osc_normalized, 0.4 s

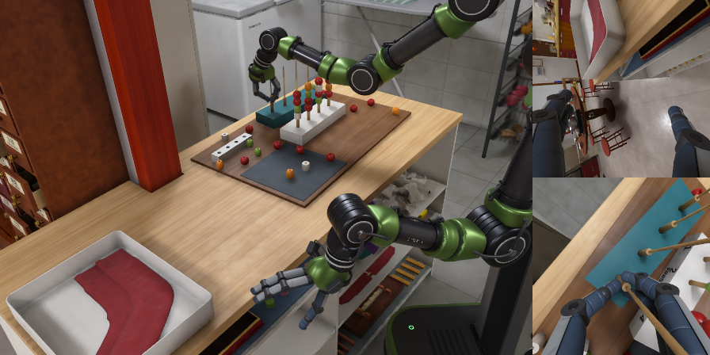R 611 -621 108, -20 -24 -95, -98 -3 21, 0, tips 0 -9 146, 12 8 147, -12 8 146. L 593 352 103, 78 20 -60, -58 -15 -80, 126, tips 0 75 145, 12 -74 147, -12 -74 147. Base. Camera 581 1011 861, 3 -83 -56, -100 0 -6

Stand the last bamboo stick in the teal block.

[0.002, -0.001, -0.125, 0.000, 0.000, 0.000, 1.00, 0.000, 0.000, 0.000, 0.000, 0.000, 0.000, 0.000, 0.000, 0.000, 0.000, 0.000, 0.000, 0.000, 0.000, 0.000, -1.00, 0.000, 0.000, 0.000, 0.000, 0.000, 0.000, 0.000, 0.000, 0.000, 0.000, 0.000, 0.000]
